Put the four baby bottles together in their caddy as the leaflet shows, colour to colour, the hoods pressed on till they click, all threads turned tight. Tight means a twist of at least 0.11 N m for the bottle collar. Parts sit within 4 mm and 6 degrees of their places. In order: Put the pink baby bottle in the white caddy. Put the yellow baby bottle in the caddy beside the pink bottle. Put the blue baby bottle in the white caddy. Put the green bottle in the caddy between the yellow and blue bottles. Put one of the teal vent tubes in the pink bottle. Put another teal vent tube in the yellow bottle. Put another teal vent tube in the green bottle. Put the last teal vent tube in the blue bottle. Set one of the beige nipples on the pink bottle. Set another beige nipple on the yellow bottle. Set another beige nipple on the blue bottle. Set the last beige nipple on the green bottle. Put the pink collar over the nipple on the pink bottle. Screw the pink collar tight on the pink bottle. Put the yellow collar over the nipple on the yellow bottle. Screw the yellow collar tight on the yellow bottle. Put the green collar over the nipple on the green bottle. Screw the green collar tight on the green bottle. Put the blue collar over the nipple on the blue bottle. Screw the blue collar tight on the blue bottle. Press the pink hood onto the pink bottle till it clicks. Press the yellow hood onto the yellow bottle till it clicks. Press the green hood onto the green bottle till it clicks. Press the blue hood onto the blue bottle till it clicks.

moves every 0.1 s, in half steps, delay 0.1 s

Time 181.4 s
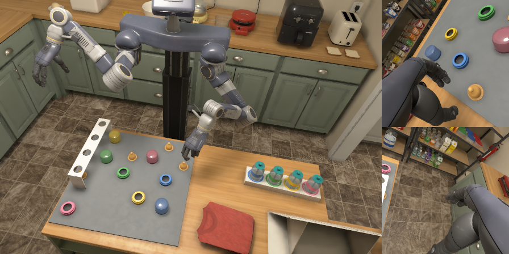C547 R374675475500600500444500417096t515488623i521606624m504606625r487607622l472604602e439669473 L515745439502600499564499576044t515483624i523424625m507423625r491460566l479461560e586737494

L373512523499500502500e427494429
L371512523e418490434
L371512523e409488439
L373514523501500503500e403486447
L373514523e400486459
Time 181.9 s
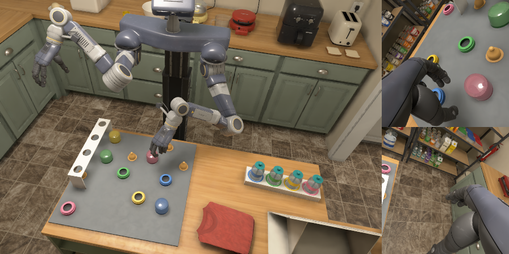C547 R374675475500600500444500417096t515488623i521606624m504606625r487607622l472604602e439669473 L476749446501600500564499577044t515483624i523424625m507423625r491460566l479461560e559733472

L381516520e401486470
L395518518e414486481
L424522514
L458522510
L485518504
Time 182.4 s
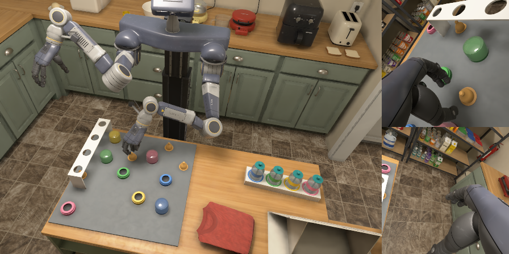C547 R373675475500600500444500417096t515488623i521606624m504606625r487607622l472604602e439669473 L449754450501600500564499577044t515483624i523424625m507423625r491460566l479461560e540730467

L497508501
L502500501499500502500
hold
hold
hold
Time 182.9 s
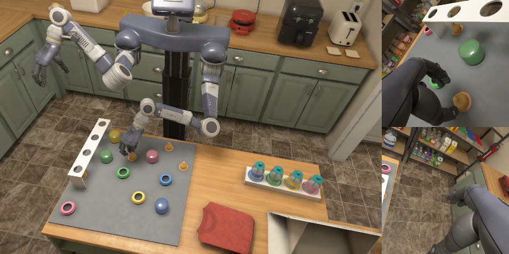C547 R374675475500600500444500417096t515488623i521606624m504606625r487607622l472604602e439669473 L447756450500600500564500577044t515483624i523424625m507423625r491460566l479461560e538731468

L504500502
L506500501
hold
hold
hold
L502516501
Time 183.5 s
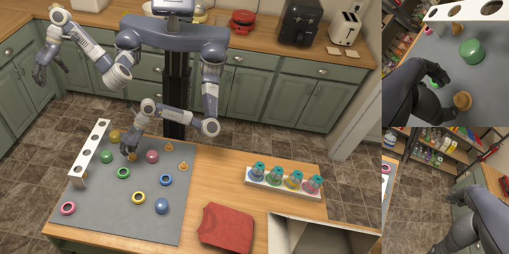C547 R374675475500600500444500417096t515488623i521606624m504606625r487607622l472604602e439669473 L447756450500600500564500577044t515483624i523424625m507423625r491460566l479461560e539732468

L504534502
L504548502
L502554501t500495500i500504500m500504500e511520514
L501544503i500505500m500505500
L501528503t500495500i500505500m500505500
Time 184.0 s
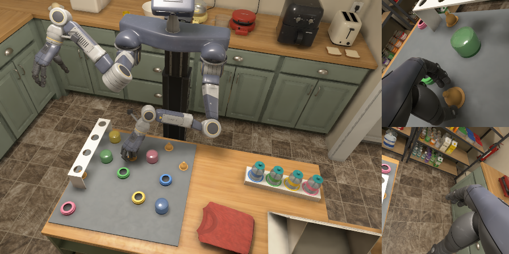C547 R374675475500600500444500417096t515488623i521606624m504606625r487607622l472604602e439669473 L448768450500600500564500577039t515480624i523426625m507426625r491460566l479461560e541736471

L502512501t500496500i500505500m500505500
Lt500496500i500504500m500505500
Lt500499500i500501500m500501500
Lt500495499i500501500m500502499r500499498l500500499
L501500503t501490498i500503499m500504498r500500497l501500497
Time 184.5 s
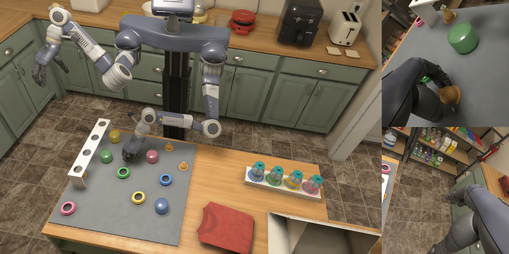C547 R374675475500600500444500417096t515488623i521606624m504606625r487607622l472604602e439669473 L447770450500600500564500577030t515476625i523432625m507430626r491460566l479461560e542737472

Lt501490498m500505498
Lt501489498i500505499m499507498r500500497l501499497
Lt500491498m499507498r500500497
L504486502i499505499m500507498l500500498
L504466502500496500500t500492498i499505499m500507498r499500497l500500498
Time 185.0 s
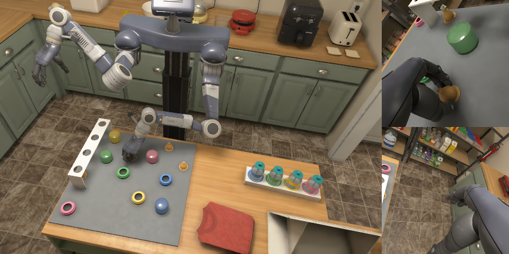C547 R374675475500600500444500417096t515488623i521606624m504606625r487607622l472604602e439669473 L447770450500600500564500577023t515471624i524434625m506433625r491460561l479460555e542737472

L509440500500492500500m500504499l500500498
L518418499500490500500t501494499m500503500r500499497l500499498e494468475
L535410496500488500500t501495499i500502500m500501500l500499498e503464475
L552418493500486500500t500497499i500501500r500499499e515472481
L570434490500484500500t500499500i500501500m500499500r499498500l500499500e531482490
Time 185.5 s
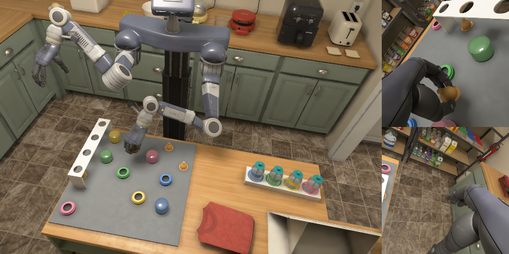C547 R374675475500600500444500417096t515488623i521606624m504606625r487607622l472604602e439669473 L453751449499600500557501582021t515471624i524435625m506435625r490459558l479459552e541731468

L587448487500484500500i500501500r499499502l500500502e547492497
L602462483501482498500t501500500r500500503l500501503e563502507
L617474481501480498500i500501500r500501503e575510519
L624484479501478498500i500501500r500501503l501501502e583516531
L626492478501478498500t500499500l501501502e585518541
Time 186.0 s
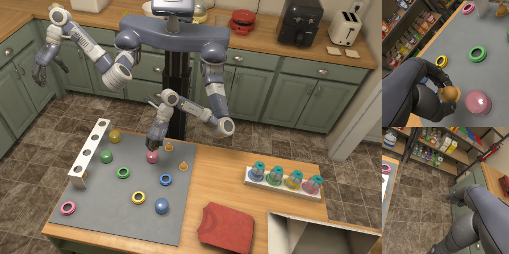C547 R374675475500600500444500417096t515488623i521606624m504606625r487607622l472604602e439669473 L483740444500600500540501592025t515473624i524434626m506433625r490459561l478460555e560731471

L626494478500478500500t499500500i500500499r500500502l501500502e581520550
L626494478500476500500e574518555
L625494480501476498500t500499500m500500501r500500501l500500501e567514557
L625494480501476498500t500496499i499502500e559512558
L624494479501476498500t501493499i499504500m500502500r500500499l500500499e553510557
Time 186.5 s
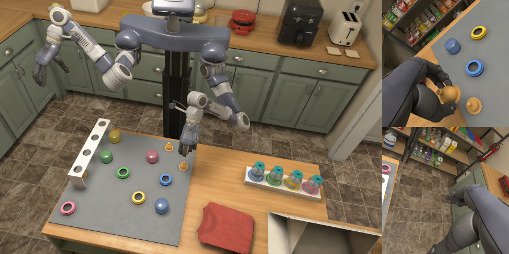C547 R374675475500600500444500417096t515488623i521606624m504606625r487607622l472604602e439669473 L515738438499600500520500598026t515474624i524433625m506433626r490459563l479461557e577735483

L624494479501476498500t501494499m500503499r500500497l500500498e545508556
L624492479500476500500t501496499i500503499e540504553
L624492479500476500500t501497499i500502499m500502499r500499498l500499498e535502549
L624494479499476497500t500498500m500501500l501499500e528498544
L624494479499476497500t500499500r500500501l501500501e525494538
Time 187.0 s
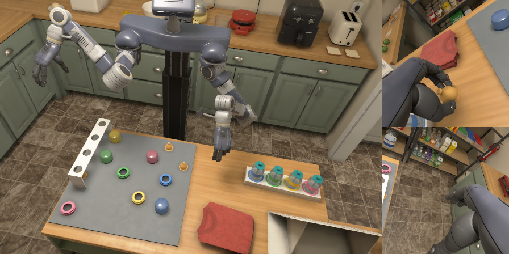C547 R374675475500600500444500417096t515488623i521606624m504606625r487607622l472604602e439669473 L549737432499600500497500600024t515473624i524434625m506434625r490459560l478460555e589738499

L622492479500474500500i500501500m500500499r500501502e523490530
L622492479500474500500m500500499l500501502e522488523
L624492479499476497500r500500502e522486519
L624492479499476497500t500499500i499500500e522482514
L623492481498476499500e521478507
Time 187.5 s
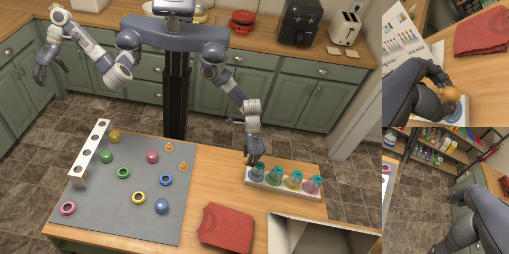C547 R374675475500600500444500417096t515488623i521606624m504606625r487607622l472604602e439669473 L584735426500600500474500597025t515474624i524434625m506433625r490459563l479461557e595735507

L621492480498478499500r500500501l500500501e521476503
L621492480498478499500i500501500e520472496
L622492479500478500500e519466491
L622492479499478497500e518462484
L622492479499478497500e517460481
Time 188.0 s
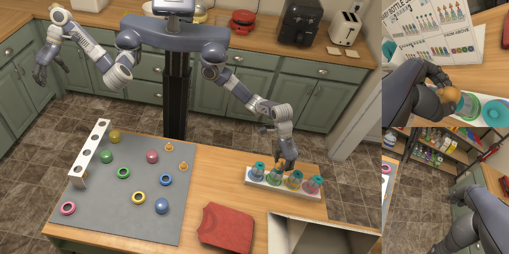C547 R374675475500600500444500417096t515488623i521606624m504606625r487607622l472604602e439669473 L619733420499600500454499589026t515474625i524433625m506433625r490459564l478461558e601727508

L622494479498480499500e515454476
L620494478498480499500e511450470
L612496481499482497500e509448467
L596500482499486497500e503450464
L569506488499488497500e499462473
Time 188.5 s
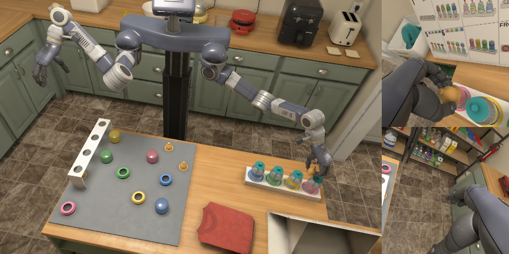C547 R374675475500600500444500417096t515488623i521606624m504606625r487607622l472604602e439669473 L652733414499600500439499579026t515474625i524433625m506433625r490459564l478461558e605714501

L536514492
L514514498499498497500r500500501
hold
hold
L497498501
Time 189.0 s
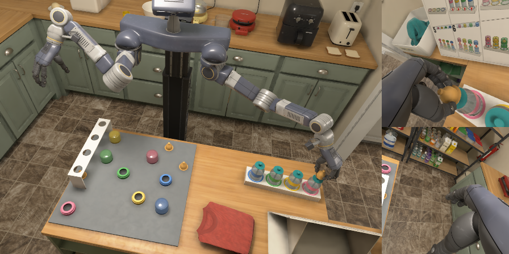C547 R374675475500600500444500417096t515488623i521606624m504606625r487607622l472604602e439669473 L660736413499600500435500576026t515474625i524433625m506433625r490459565l478461558e605709497

hold
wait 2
L497496503
L494496504
L494496504
hold
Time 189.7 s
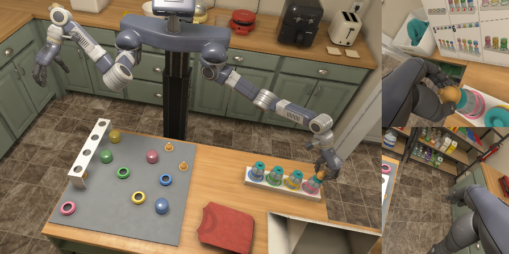C547 R374675475500600500444500417096t515488623i521606624m504606625r487607622l472604602e439669473 L660736413500600500435500576026t515474625i524433625m506433625r490459565l478461558e605709497

hold
L499512502
L499526502
L498530504
L498524504
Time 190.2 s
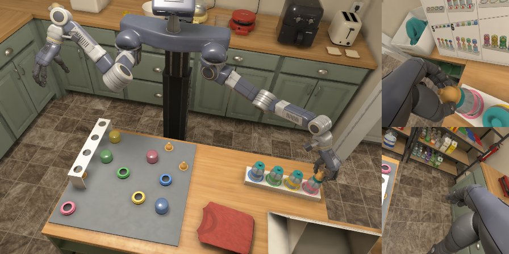C547 R374675475500600500444500417096t515488623i521606624m504606625r487607622l472604602e439669473 L659739413500600500435500576026t515474625i524433625m506433625r490459565l478461558e605711497

L498512504
hold
hold
hold
hold
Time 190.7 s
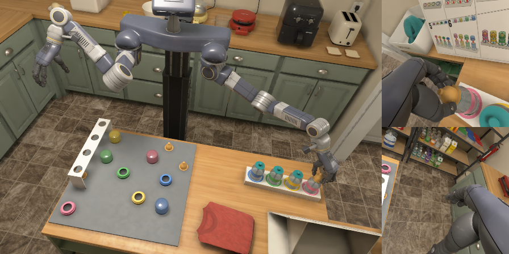C547 R374675475500600500444500417096t515488623i521606624m504606625r487607622l472604602e439669473 L659742413500600500435500576027t515475625i524433626m506433625r490459565l478461558e604713498

L499502502
Lt501497499m500501500
Lt501496499r500500499
Lt501495499i500502500l501500499
Lt501491498i499504499m500502500r500500498l501499498
Lt501489498i499505499m500503500r500500497l501499497
Lt501494499i500503499m500502500r500500499l500500499
L498500504t500499500i500501500m500501500r500500501l500501501
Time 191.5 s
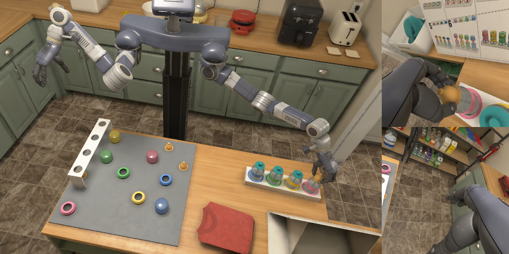C547 R374675475500600500444500417096t515488623i521606624m504606625r487607622l472604602e439669473 L660742413500600500435500576027t515475624i524433626m506433625r490459562l479460556e604712497

L498500504500502500500t500502500i500499500m500499500r500500502
Lt500503500i500497500m500497500
Lt500504500i500496500m500495500l500500501
Lt500505500i500493500m500493500
Lt500503500i500495500m500493501r500500501l500500501
